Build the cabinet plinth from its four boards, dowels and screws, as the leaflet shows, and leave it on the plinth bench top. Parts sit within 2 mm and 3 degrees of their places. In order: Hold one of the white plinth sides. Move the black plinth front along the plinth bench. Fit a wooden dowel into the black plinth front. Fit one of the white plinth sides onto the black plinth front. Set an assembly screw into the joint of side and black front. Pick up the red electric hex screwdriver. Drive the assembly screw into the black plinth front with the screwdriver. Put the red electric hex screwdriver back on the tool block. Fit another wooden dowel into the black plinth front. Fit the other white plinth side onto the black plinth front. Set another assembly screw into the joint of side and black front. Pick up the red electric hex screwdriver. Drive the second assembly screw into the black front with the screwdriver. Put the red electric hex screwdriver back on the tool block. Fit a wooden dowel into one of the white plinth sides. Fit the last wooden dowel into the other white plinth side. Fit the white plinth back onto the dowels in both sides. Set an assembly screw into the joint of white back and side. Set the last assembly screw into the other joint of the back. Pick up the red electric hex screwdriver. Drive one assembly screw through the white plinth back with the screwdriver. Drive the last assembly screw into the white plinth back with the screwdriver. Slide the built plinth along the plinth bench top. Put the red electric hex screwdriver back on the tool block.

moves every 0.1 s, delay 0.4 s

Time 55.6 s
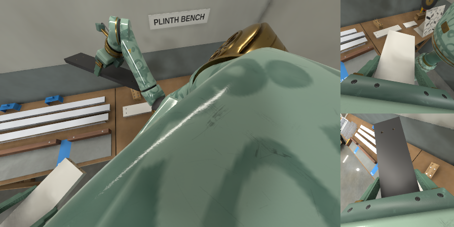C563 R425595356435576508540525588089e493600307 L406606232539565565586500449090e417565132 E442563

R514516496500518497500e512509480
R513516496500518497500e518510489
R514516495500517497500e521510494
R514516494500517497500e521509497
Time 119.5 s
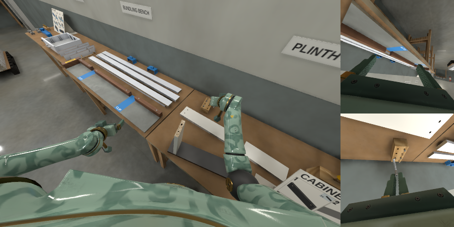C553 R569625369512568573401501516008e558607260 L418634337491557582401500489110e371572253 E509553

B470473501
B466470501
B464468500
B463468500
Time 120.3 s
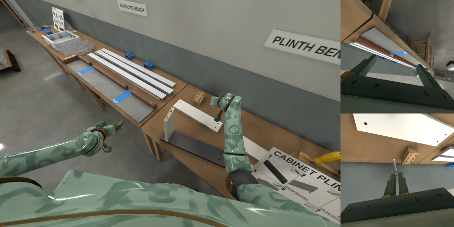C553 R569625369512568573401501516008e558607260 L418634337491557581401500489110e371572253 E509553

B486487500
B494494500
hold
hold
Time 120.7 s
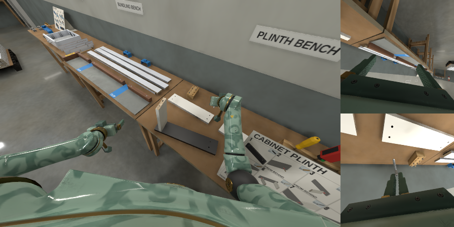C553 R569625369512567573401501516008e558607259 L418634337491557582401500489110e372572252 E509553

L508498501508506501500
L517494500516513503500
L524492499520519505500
L528492499521523507500
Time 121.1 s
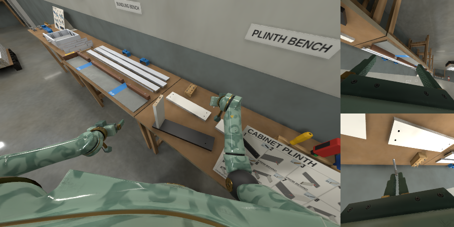C553 R569625369512567573401501516008e558607260 L418634337491557582401500489110e371572253 E509553

L530494498520526509500
L531494496518527510495
L532495494515528512500
L532497494513529515495
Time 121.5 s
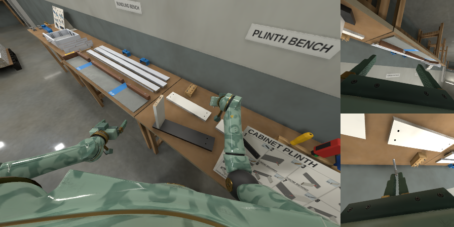C553 R569625369512568573401501516008e558607260 L424632338505541591400496507110e372575249 E509553

L531498494510528517500
L531499493508527518495
L529500493506526521500
L528501493505525524495
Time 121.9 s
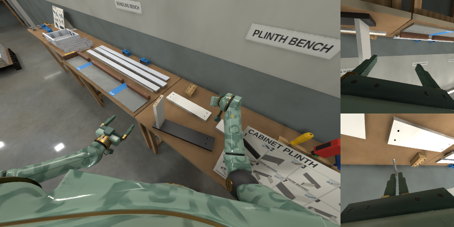C553 R569625369512568573401501516008e558607260 L440630336542519589416472546099e374578248 E509553

L527501493505523526500
L526501493505521526494
L524502493504518527500e512523494
L522503494505516529495e517528495
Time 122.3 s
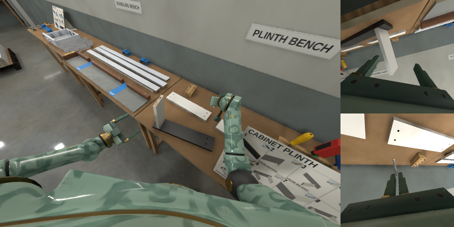C553 R569625369512568573401501516008e558607260 L452631333567528569452446569089e373574256 E509553

L520504496506513530500
L519503497508511531495
L518503497510510532500
L518503498511508531495
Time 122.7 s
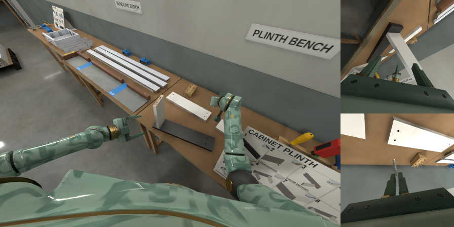C553 R569625369512568573401501516008e558607260 L462632330570549552493432573083e375578256 E509553

L518502499513506530500
L518501500516505529495
L518500501519505528500
L517500501521504526495
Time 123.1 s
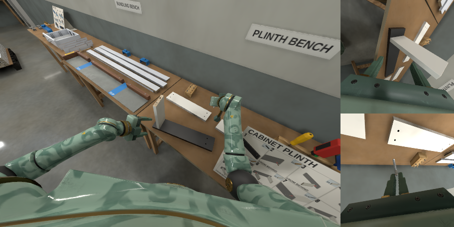C553 R569625369512568573401501516008e558607260 L470634329551572547538432562073e385590259 E509553

L517500502523503524500
L517501502525504522495
L513504504527505520500
L506507505529506518500
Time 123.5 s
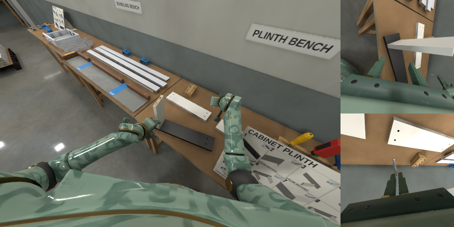C553 R569625369512568573401501516008e558607260 L479634329520574565574446539058e406604264 E509553

L498508506530507515500
L491508507530508512500
L488507507530510510500e490493510
L488506505531512509500e492493511
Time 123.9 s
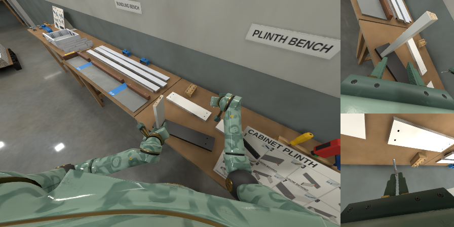C553 R569625369512568573401501516008e557607260 L486635331505548588592463515053e414608264 E509553

L488505504531513507500e497495510
L489504502529514505500e502498509
L491504501525514503500
L492503501521512502500
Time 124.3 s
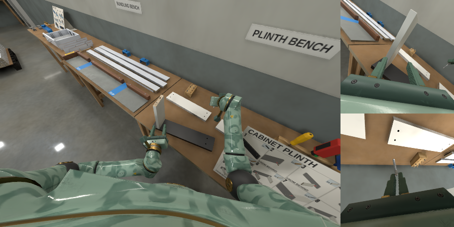C553 R569625369512568573401501516008e558607260 L482639334513506599597479488053e411605268 E509553

L496501500512507501500
L499500500
L500500500500500500500
hold
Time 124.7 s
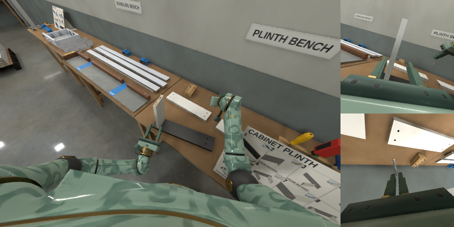C553 R569625369512568573401501516008e558607260 L478640335532471590594495465053e412605270 E509553

L499499501
L499494509498500502500
L499488518497499504500
L502487522498499503500
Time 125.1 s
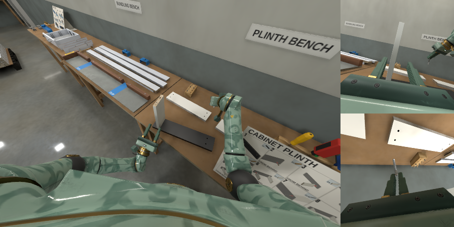C553 R569625369512568573401501516008e558607260 L477641335539462584591500458053e414605271 E509553

L506489523
L509490523499500501500
L510490523
L511490523
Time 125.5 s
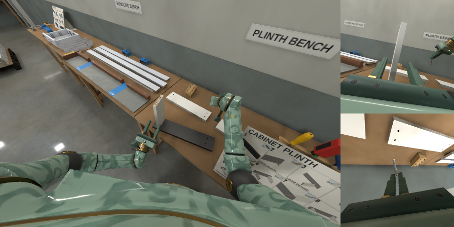C553 R569625369512568573401501516008e558607260 L477637341539466586591502459053e411602275 E509553

L510491521
L506495512
L502498504
hold
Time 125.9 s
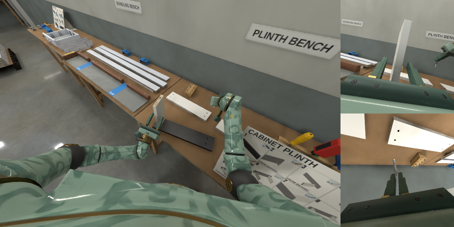C553 R569625369512568573401501516008e558607260 L481633352539467586591502460053e414601281 E509553

L499499499500500500460
L500500499500500500460
L500500500500500500460
L500499500500500500480
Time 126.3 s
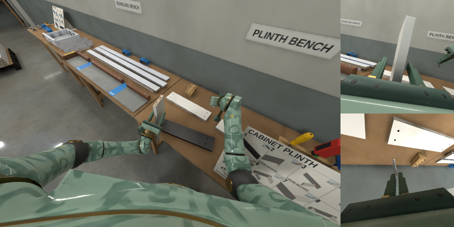C553 R569625369512568573401501516008e558607260 L483631355539467586591502460053e416600282 E509553

hold
hold
hold
hold
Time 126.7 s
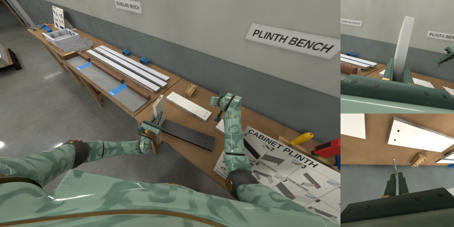C553 R569625369512568573401501516008e558607260 L483631355539467586591502460018e416600282 E509553

L500499499
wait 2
L501499504497500501500
L502498509493500503500
L504498512490500504500
L504499511489500505500e490487511
L505500510487500506500
L505501509484500507500
L505503507483501507500
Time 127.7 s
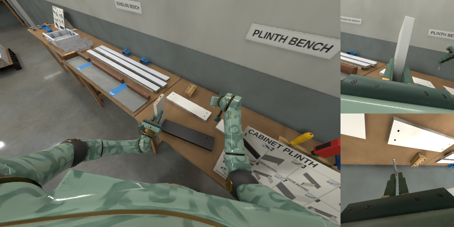C553 R569625369512568573401501516008e558607260 L483631357539473588592502460018e414599284 E509553

L504504505484501507500
L503506504484501508500
L502508503484501508500
L502510502484501508500
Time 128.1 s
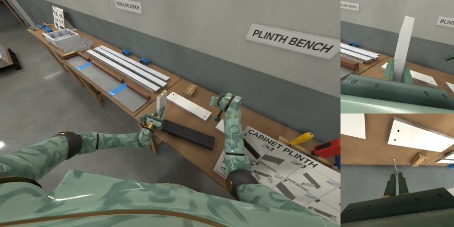C553 R569625369512568573401501516008e558607260 L485630363539493592592502461018e410593288 E509553

L501512502484501508500
L501514502484501508500
L501515502484500508500
L502517503484500508500
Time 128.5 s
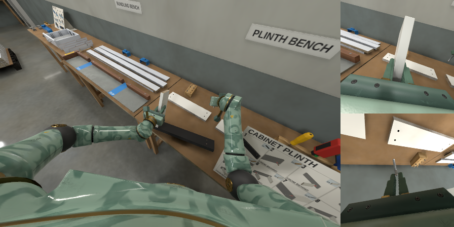C553 R569625369512568573401501516008e558607260 L487632366538522590592502461018e407586294 E509553

L502518504484500508500
L502520506485500508500
L503521508485500508500
L503522510486499508500
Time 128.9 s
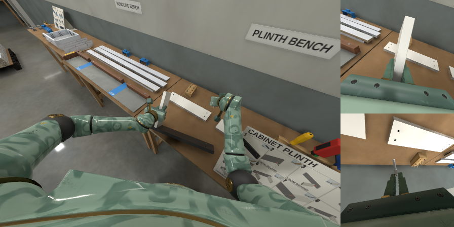C553 R569625369512568573401501516008e558607260 L488636368535547581592501460018e409580301 E509553

L503522512487499508500
L503523512487500507500
L503523513488500507500
L503521512490500506500
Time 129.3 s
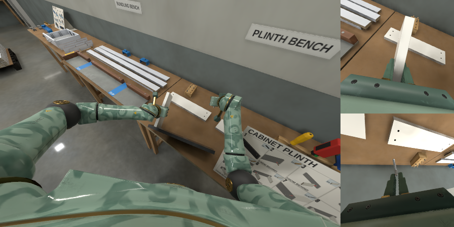C553 R569625369512568573401501516008e558607260 L489642371529568568591501460018e414574307 E509553

L503518511492500505500
L502516510494500505500
L501514509495500504500
L501512509496500503500
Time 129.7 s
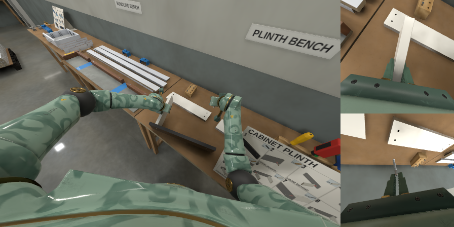C553 R569625369512568573401501516008e558607260 L491652375519587546592501461018e432568314 E509553

L501509507498500502500
hold
hold
hold
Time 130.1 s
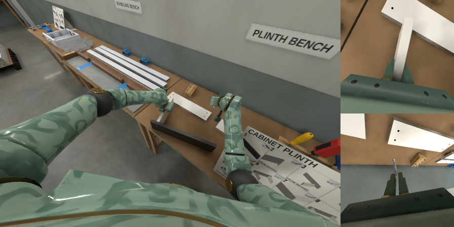C553 R569625369512568573401501516008e558607260 L492658378512594531592501460018e445571313 E509553

L499506500
hold
L499505501
L499503501
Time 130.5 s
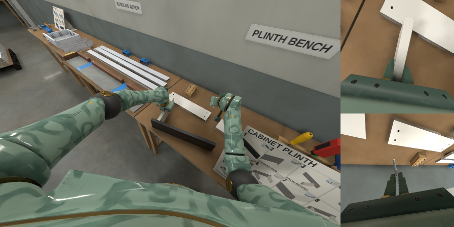C553 R569625369512567573401501516008e558607260 L492659379512594531592501460018e447571313 E509553

hold
L499503501500500501500
hold
hold
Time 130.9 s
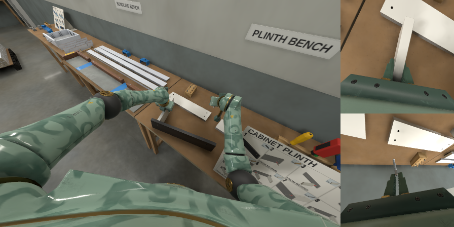C553 R569625369512567573401501516008e558607260 L492659380512594531592501460018e447571314 E509553

R496484499e489498503
R491467497e485496506
R488455495
R487450494500500499500
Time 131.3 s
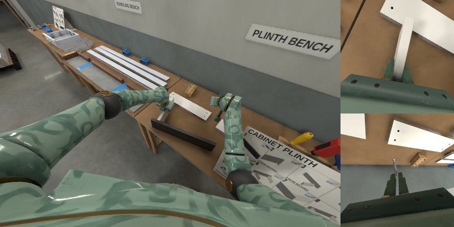C553 R569625369512568573401501516008e558607260 L492659380512594531592501460018e447571313 E509553

R484450493499497495500e502491515
R480452492498494491500e507490517
R478459491498492487500e506490515
R476467490498491485500e505492512
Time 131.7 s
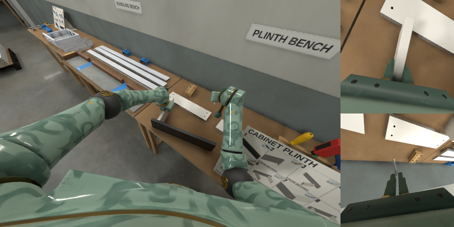C553 R565610367512567573401501516008e553605264 L493659380512594531592501460018e448571313 E509553

R473474489498490484500e503493509
R470479487498489484500e503494508
R467483486499489484500e507494508
R466487486499488484500e505495507
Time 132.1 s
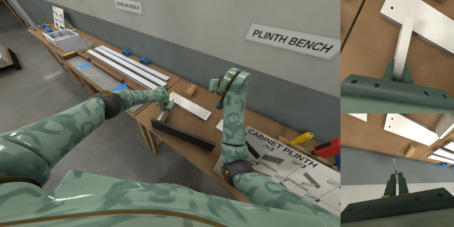C553 R558593364515567573401514508008e555602269 L492659380512594531592501460018e447571313 E509553

R465491486499488485500e498496505
R464493486499488485500e494497504
R464495485500488485500e493497503
R465496485500488486500
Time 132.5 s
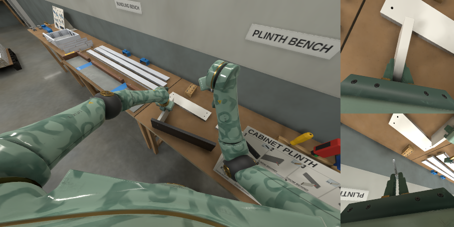C553 R545583358520564574407537493008e557599272 L492659380512594531592501460018e448571313 E509553

R465498486500487486500
R464500486500487485500
R464503486501487486500e491500499
R465505486501487486500e494500499
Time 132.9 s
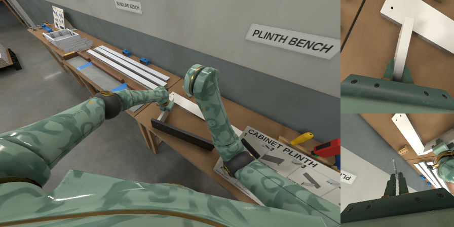C553 R529580352521560578421557477008e555598274 L493659380512594531592501460018e448571313 E509553

R466508486501486486500e494501497
R467511487501486487500e494502495
R468515488502486488500e496504495
R470517488502486487500e499504495
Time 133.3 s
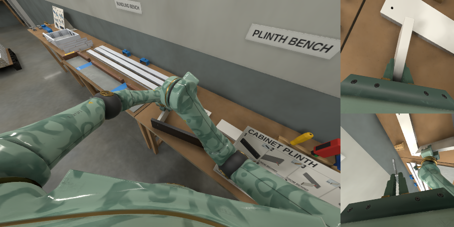C553 R514580345518555582442573464008e551597274 L493659380512594531592501460018e448571313 E509553

R472521489502486487500e502504495
R474524490502486488500e505505494
R478528492503485488500e506509490
R481531493503485488500e508510488
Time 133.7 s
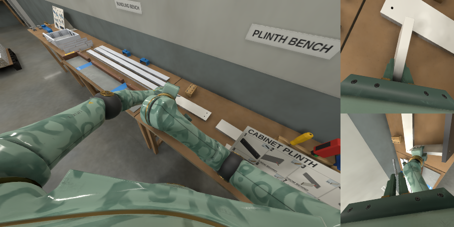C553 R499584339512550586466583456008e548598272 L492659380512594531592501460018e448571313 E509553

R483532494503485489500e512508491
R485533495503485489500e514505495
R487534496504485489500e516504497
R489534496504485489500e516503497
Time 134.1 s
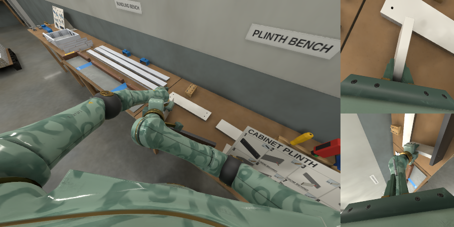C553 R487595335502545589493589455008e549601269 L492659380512594531592501460018e447571313 E509553

R490535497504485489500e515502498
R491536498505485489500e514501499
R491541498504486491500e510502498
R491547497503488492500e504503495
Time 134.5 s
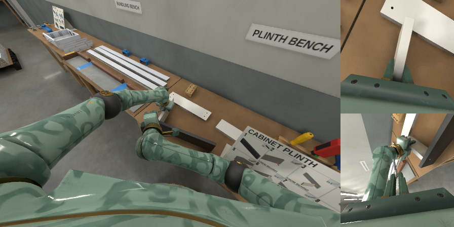C553 R480609332489541591518591462008e555603266 L492659379512594531592501460018e447571313 E509553

R491551497502493496500e494504491
R492552497e485505489
R493547497500500500500e481505490
R495539497e482503492
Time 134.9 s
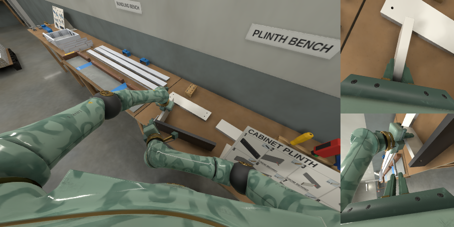C553 R475629330474537589542588475008e560605264 L492659379512594531592501460018e447571313 E509553

R498522499
hold
R500501500
hold
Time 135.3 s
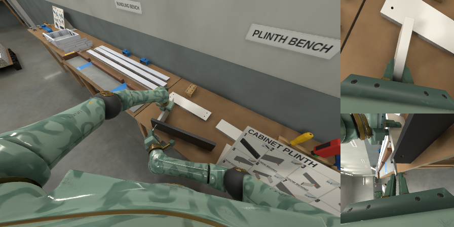C553 R472650328472536589545587479008e552607260 L492659380512594531592501460018e447571313 E509553

hold
R501500505500499500500
R501500509
R501501510500499500500
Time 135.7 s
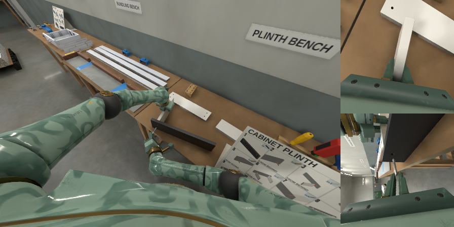C553 R472654328472537589545587478008e551607260 L492659380512594531592502460018e447571313 E509553

R500500510500499499500
hold
R501500502500499500500
hold
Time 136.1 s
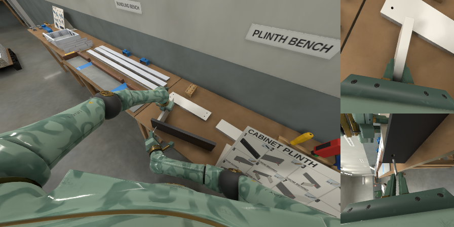C553 R472654331470537588545587479008e551606261 L492659380512594531592502460018e447571313 E509553

hold
hold
hold
hold
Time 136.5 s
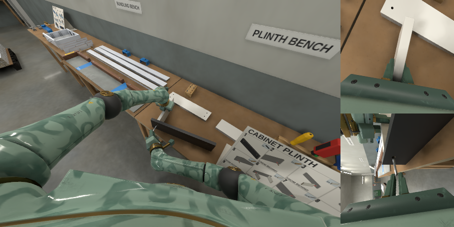C553 R472654333470537588546586479008e551606262 L492659380512594531592502460018e448571313 E509553

hold
R501500500
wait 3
R501500502
R502500505
R503500506
R503500506
R502500506
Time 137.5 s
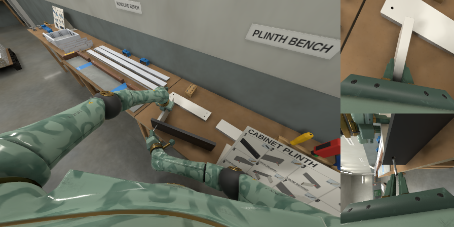C553 R472654333470537588546587479008e551606262 L492659380512594531592502460018e448571313 E509553

R502499505
R501499503
R501499502
hold
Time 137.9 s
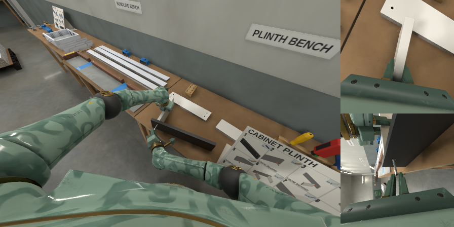C553 R474654335470537588546587479008e552605263 L492659380512594531592502460018e448571313 E509553

hold
R501500503
R502500505
R503500506
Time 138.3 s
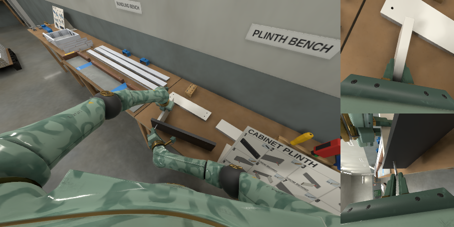C553 R474654336470537588546587479008e552605263 L492659380512594531592502460018e448571313 E509553

R503500505
R502500503
hold
hold
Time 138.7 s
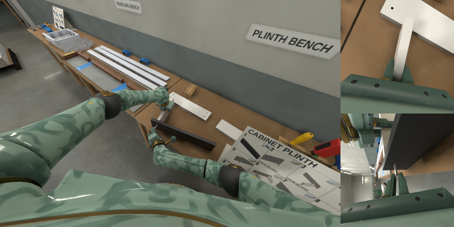C553 R475654338470537588546587480008e552605263 L492659380512594531592502460018e448571313 E509553

R501500502501501500513
hold
hold
hold
R499499497
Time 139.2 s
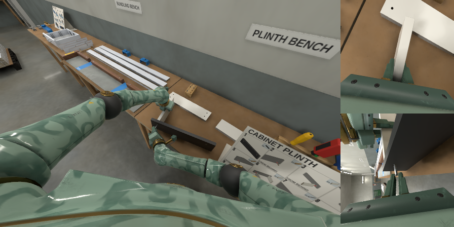C553 R475654338469537588546587480011e552605264 L493659380512594531592502460018e448571313 E509553

R497499493e501500500
R496499489 L499502500
R497498485 L499501501500500500500
R499497482 L499500502500500500532
